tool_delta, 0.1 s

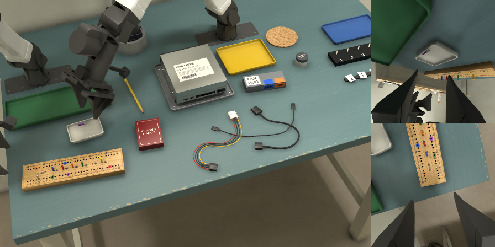R -460 865 652, 24 97 4, 18 0 -98, 75. L -290 900 830, -48 73 -49, 72 1 -70, 55. Camera 1784, -3 76 65, 100 4 0

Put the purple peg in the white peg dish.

R500500500500500500500 L493500462500498500520
